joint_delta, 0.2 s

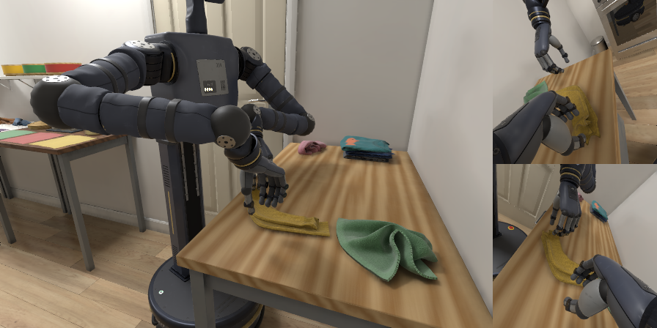R joints 67 57 -78 93 111 -66 -68, 489 -220 887, 0 0 -100, -9 100 0, 34, tips 15 22 124, 21 71 125, 4 72 125, -13 72 122, -28 74 109. L joints 42 20 -83 126 12 -83 56, 350 -69 852, 7 -5 -100, -78 61 -8, 36, tips 15 -21 124, 21 -72 125, 4 -72 125, -12 -72 122, -28 -75 109. Torso joints 698. Base. Camera 839 -647 1172, -63 71 -32, 75 66 -2

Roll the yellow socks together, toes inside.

R500500500500499500501501t500500500m500500500r500500500l500500500 L499500499489500513496501t500501500i500499500m500499500r500499500l500500500 B500500500
